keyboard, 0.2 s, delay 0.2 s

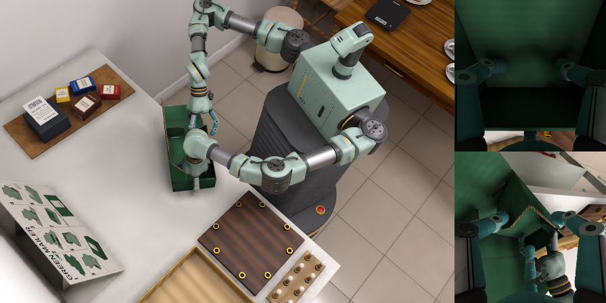R 60 1410 881, 10 82 -56, 51 -53 -68, 70, tips 0 -44 147, 37 21 147, -37 21 147. L 43 1472 717, 1 100 -5, 76 3 65, 77, tips 0 47 146, 40 -24 145, -39 -23 147. Base. Camera 1489, 10 86 49, 99 -11 0

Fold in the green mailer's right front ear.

R> d7 s2 x1 thumb 0 0 -1 L> x1
